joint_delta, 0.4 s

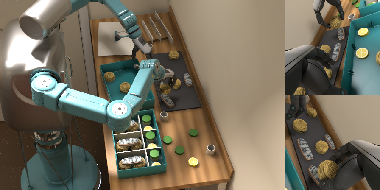R joints 91 33 -83 96 63 -62 35, 578 -80 102, 1 0 -100, 85 53 1, 48, tips 15 16 124, 21 79 125, 4 79 125. L joints 104 45 -99 111 77 -55 32, 501 119 98, -10 3 -100, -77 63 9, 67, tips 15 -6 125, 21 -88 125, 4 -87 126. Torso joints 277. Base. Camera 273 -1357 1386, 11 69 -71, 99 -15 0

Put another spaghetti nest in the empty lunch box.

R503551483779397361782486t501510499i500494500m500497500 L461436496351423555540501t500500500i500500500m500500500
